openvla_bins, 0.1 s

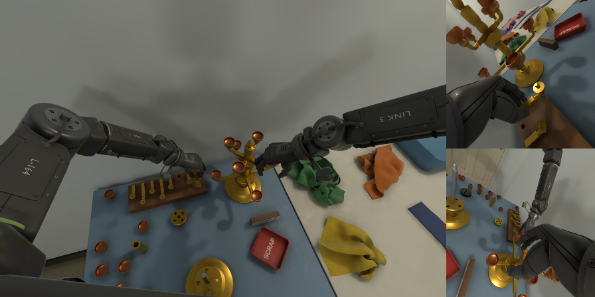R 133 67 580, 0 60 80, -97 -19 14, 40, tips 13 13 104, 20 66 106, 5 66 105, -9 34 56, -18 33 50. L -103 100 793, 0 60 80, -98 17 -13, 8, tips 13 -29 105, 20 -50 105, 5 -49 105, -8 -33 49, -18 -34 43. Base. Head 5 53. Camera 793, 0 -60 -80

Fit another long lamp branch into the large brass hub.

128 128 128 128 128 128 126 128 128 128 128 128 128 128 128 128 128 128 128 128 128 128 128 139 113 127 140 144 0 128 128 128 128 128 128 128 128 128 128 128 128 128 128 128 128 128 128 128 128
